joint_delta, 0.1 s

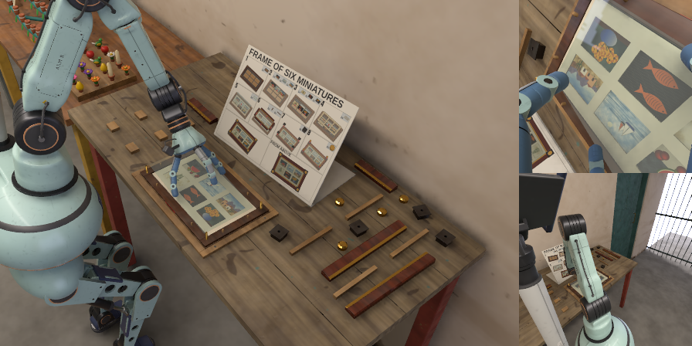R joints 17 14 139 -86 36 -28, 271 -261 64, 0 -66 -75, -2 75 -66, 124, tips 0 -49 150, 80 34 143, -69 25 147. Torso joints 220. Base. Camera -273 -1152 1075, 46 56 -69, 78 -63 1

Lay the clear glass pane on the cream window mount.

R499506496498499503485t500500500i466492508m538493503 B500500500
